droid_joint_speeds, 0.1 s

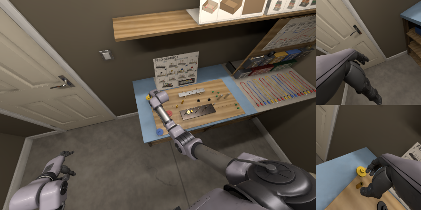R joints 26 -5 63 -6 -47 3, 652 -228 89, 9 0 -100, 100 0 9, 44, tips 15 17 125, 23 76 125, 5 76 125, -13 76 122, -34 77 110. L joints -9 36 122 26 -72 19, 439 389 206, 0 0 -100, -100 0 0, 96, tips 15 12 123, 26 -105 124, 5 -106 125, -16 -106 122, -40 -102 103. Torso joints 797. Base. Head -29 62. Camera 216 -32 871, 41 -23 -88, -49 -87 0

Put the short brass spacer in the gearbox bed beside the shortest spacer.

[0.06, 0.03, -0.39, 0.00, 0.33, 0.04, 0.63, 0.000, 0.040, 0.000, 0.000, -0.030, 0.000, 0.000, -0.030, 0.000, 0.000, -0.030, 0.000, 0.009, -0.032, 0.000, 0.00, 0.00, 0.00, 0.00, 0.00, 0.00, 0.00, 0.000, 0.000, 0.000, 0.000, 0.000, 0.000, 0.000, 0.000, 0.000, 0.000, 0.000, 0.000, 0.000, 0.000, 0.000, 0.000, 0.000, 0.000, 0.00, 0.00, 0.00]
